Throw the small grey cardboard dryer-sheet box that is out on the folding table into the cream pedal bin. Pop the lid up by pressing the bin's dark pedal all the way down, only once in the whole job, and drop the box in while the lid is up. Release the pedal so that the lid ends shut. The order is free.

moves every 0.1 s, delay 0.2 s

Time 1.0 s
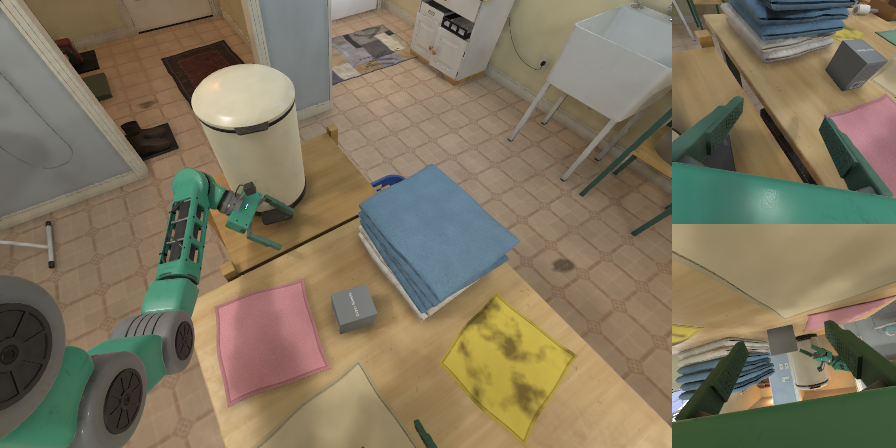C556 R524674243471559575407501463104e464633143 L465674360584552483478504403104e423631277

hold
R497497506500499498500
R493493514499497494500
R489489523498495488500
R487488527496493484500
R486488528496492482500
R487489528496491481500
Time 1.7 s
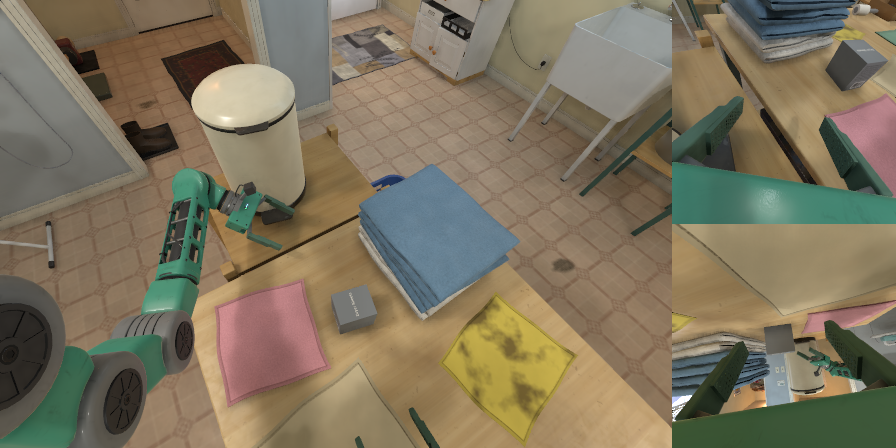C556 R521672249473563573409509459104e466633141 L465674360584552483478504403104e423631277

R487491526495491481500
R488492524495491481500
R489493523494490482500
R489495521494489483500
R490494522494489483500
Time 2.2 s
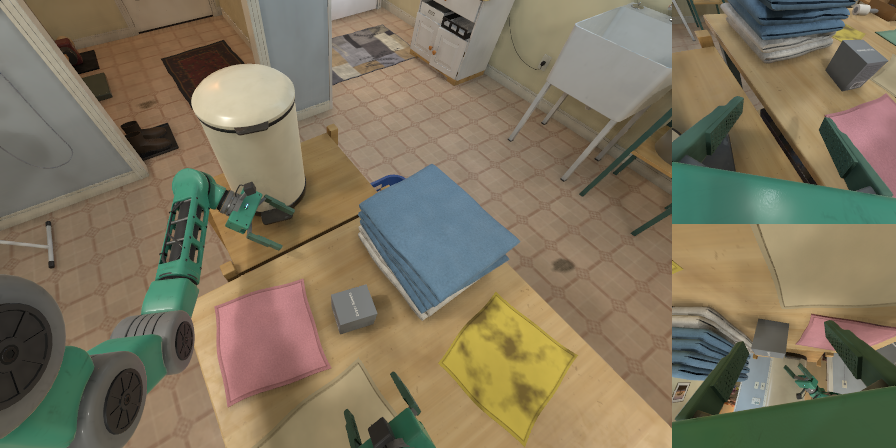C556 R515667261485575564422531445104e474634141 L465674360584552483478504403104e423631277

R490494521494489482500
R490495521493489483500
R491495520492488483500
R491495521492488484500
R491495521491488484500
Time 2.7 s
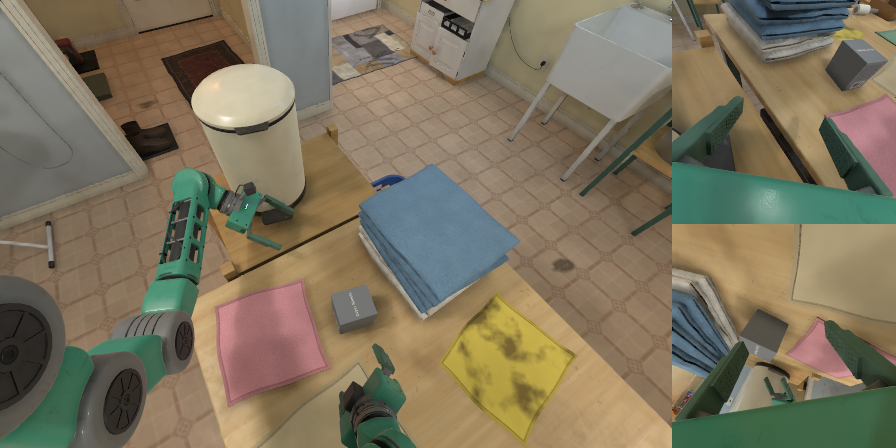C556 R510665271497584554444543429104e482635149 L465674360584552483478504403104e423631277

R491496520491488485500
R491496520491488485500
R492496520491487485500
R492497520490487485500
R492497520489487486500
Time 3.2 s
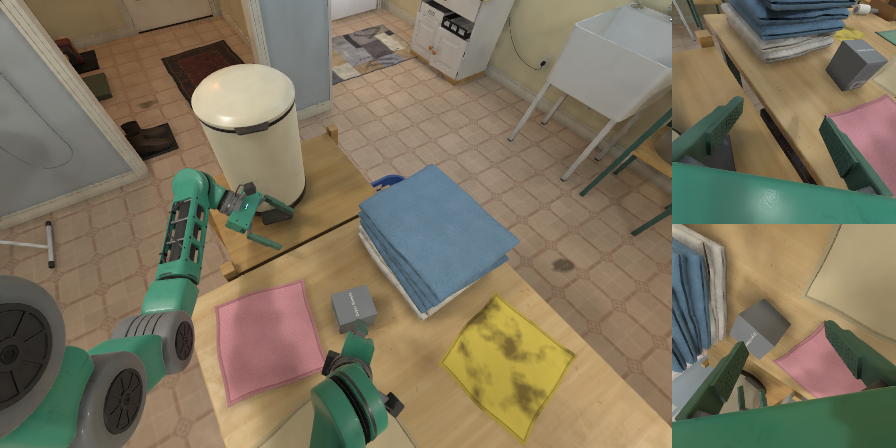C556 R506663281510590542471543414104e486635164 L465674360584552483478504403104e423631277

R491497520489487487500
R491497521489487487500
R492498521489487487500
R492499521488487488500
R492500520488487488500
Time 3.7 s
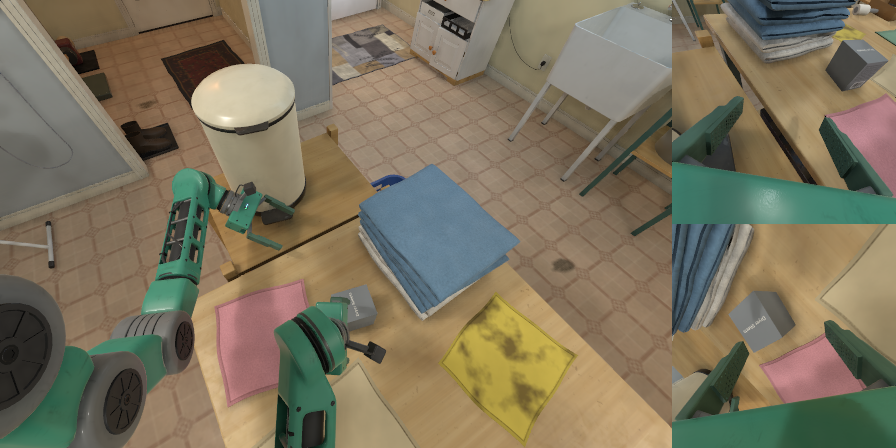C556 R503662290523593529499530404104e485632180 L465674360584552483478504403104e423631277

R491501521487487489500
R491502521488488489500
R492502519489490491500
R494503514491492493500
R497502508494495496500
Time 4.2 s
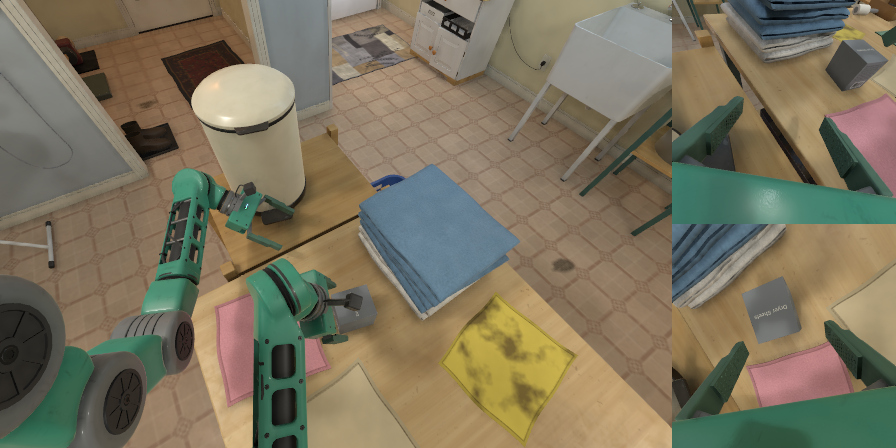C556 R499662300536592516523508403104e482625197 L465674360584552483478504403104e423631277

R498501503498497498500
hold
hold
hold
R508508503
